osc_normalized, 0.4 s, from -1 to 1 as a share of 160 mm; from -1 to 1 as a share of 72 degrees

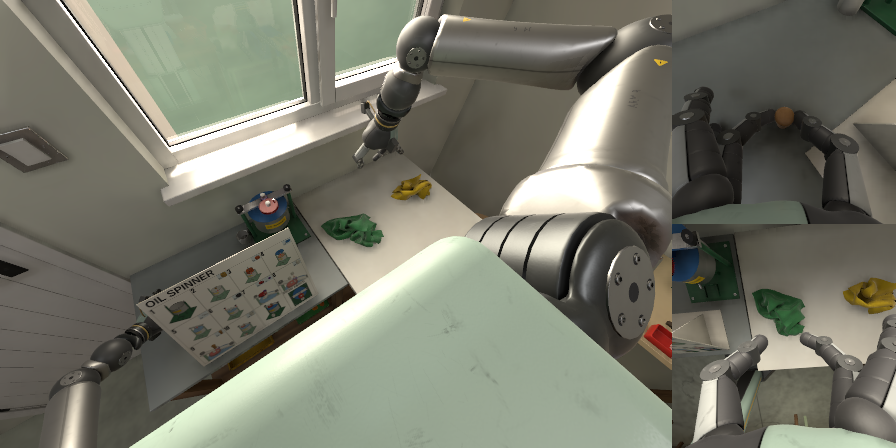R 500 -404 392, 25 0 -97, -1 -100 0, 37, tips 0 -28 145, 23 102 129, 0 26 146, -23 102 129. L 587 308 33, 59 -48 -64, -63 -78 1, 17, tips 0 18 145, 23 -83 143, 0 -16 147, -23 -85 142. Base. Camera 113 -39 843, 46 -30 -84, -54 -84 0

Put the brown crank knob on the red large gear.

[0.000, 0.000, 0.000, 0.000, 0.000, 0.000, 0.41, 0.000, 0.000, 0.000, 0.000, 0.000, 0.000, 0.000, 0.000, 0.000, 0.000, 0.000, 0.000, 0.003, -0.001, 0.022, 0.001, 0.000, -0.004, 0.97, 0.000, 0.000, 0.000, 0.000, 0.009, 0.004, 0.000, 0.000, 0.000, 0.000, -0.020, -0.017, 0.000, 0.000, 0.000]
